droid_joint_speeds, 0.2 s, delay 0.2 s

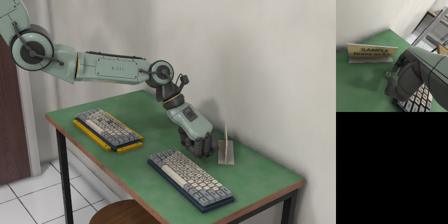R joints -14 19 61 -28 -57 73, 674 82 17, 6 18 -98, 70 -71 -8, 10, tips 22 35 128, 23 77 130, 8 52 90, -13 48 79. Torso joints 789. Base. Camera 506 -1043 650, 6 91 -41, 100 -7 1

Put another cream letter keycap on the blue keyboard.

[0.00, 0.02, -0.03, 0.00, 0.01, 0.01, 0.91, 0.000, 0.000, 0.000, 0.000, 0.000, 0.000, 0.000, 0.000, 0.000, 0.000, 0.000, 0.000, 0.000, 0.000, 0.000, 0.00]
